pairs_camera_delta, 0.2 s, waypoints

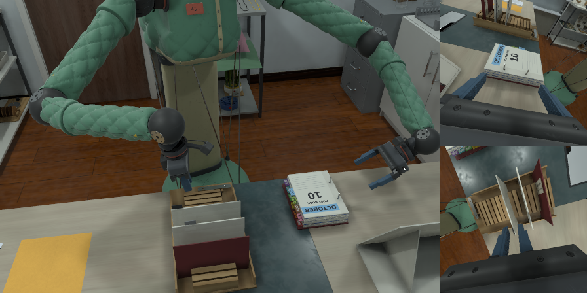R -89 101 1066, 18 72 67, 7 67 -74, 18. L 483 89 1295, -82 51 27, -12 -61 78, 110. Base. Camera 1012, -3 -79 -62

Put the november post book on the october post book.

R: position x=-24 y=+35 z=-14 rotation rx=-4.0 ry=-4.3 rz=+0.0 | L: position x=+0 y=+0 z=+0 | base forward=+0 left=+0 turn_left=+0.0
